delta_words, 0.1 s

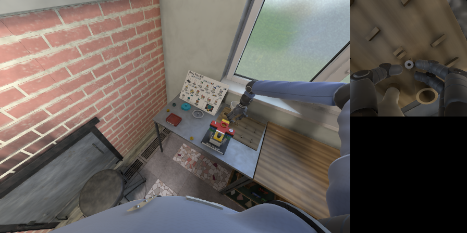R 521 851 664, 0 100 0, -99 0 -17, 26, tips 0 -25 158, 15 24 160, -15 24 160. Base. Head 2 50. Camera 1671, 0 77 64, 100 1 0

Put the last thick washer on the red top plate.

R down 13 close 3t500501500i500499500m500499500 B500500500
